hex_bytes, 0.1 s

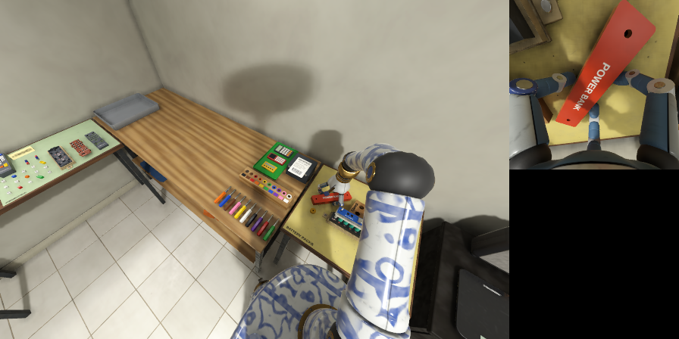R 366 714 418, 1 100 0, -14 0 99, 59, tips 0 -38 141, 33 19 140, -32 19 140. Base. Camera 1505, 0 77 63, 100 0 0

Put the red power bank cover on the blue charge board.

800801818800800800AA18007F683D81E81083F7E980D83F800800800
